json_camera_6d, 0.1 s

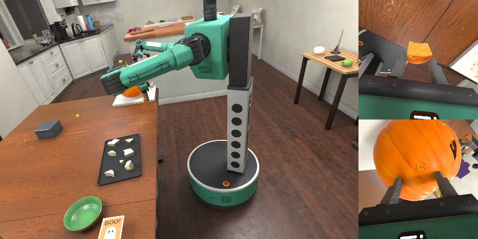R -367 -446 1686, -13 96 -27, 63 -13 -77, 70. L -226 -148 1376, 17 74 65, -46 -52 72, 45. Base. Camera 1489, -12 -84 -54
{"right": {"position": [-0.367, -0.446, 1.686], "rotation": [0.767, 0.263, 0.585, 0.629, -0.131, -0.766], "gripper": 0.070}, "left": {"position": [-0.226, -0.148, 1.376], "rotation": [-0.870, 0.419, -0.259, -0.464, -0.519, 0.718], "gripper": 0.045}, "base": [0.000, 0.000, 0.000]}

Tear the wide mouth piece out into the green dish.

{"right": {"position": [-0.367, -0.442, 1.684], "rotation": [0.768, 0.260, 0.586, 0.630, -0.138, -0.764], "gripper": 0.070}, "left": {"position": [-0.234, -0.114, 1.322], "rotation": [-0.781, 0.563, -0.269, -0.558, -0.437, 0.706], "gripper": 0.043}, "base": [0.000, 0.000, 0.000]}
